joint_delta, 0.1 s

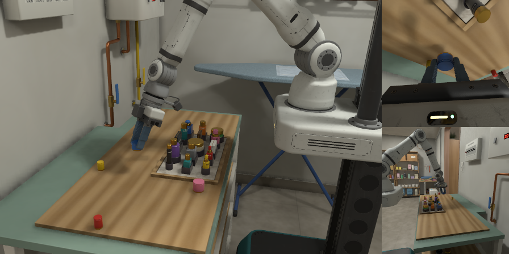R joints -23 42 111 59 10 -79, 578 253 108, 28 27 -92, -70 72 0, 32. Torso joints 527. Base. Camera 237 1168 544, 18 -91 -37, -98 -20 2

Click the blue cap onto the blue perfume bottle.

R552464569661507287468 B500500500
